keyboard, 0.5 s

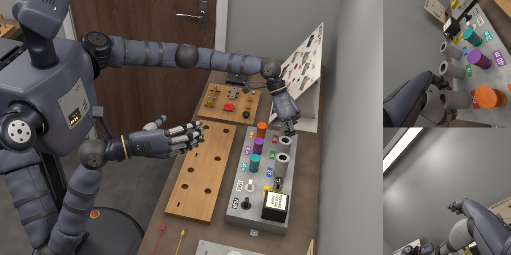R -30 686 781, 62 14 77, 77 -29 -57, 96, tips 15 -12 123, 21 106 124, 4 106 125, -13 107 122, -28 104 102. L 340 1006 1112, 32 94 6, -19 0 98, 40, tips 15 -16 124, 24 -72 126, 6 -71 126, -10 -43 56, -22 -42 51. Base. Camera 1072, 0 67 74, 100 0 0

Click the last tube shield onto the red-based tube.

L> a1 r36 w4 z14 thumb 0 5 0 index 0 -8 0 middle 0 -10 -1 ring 0 2 5 little -1 0 3
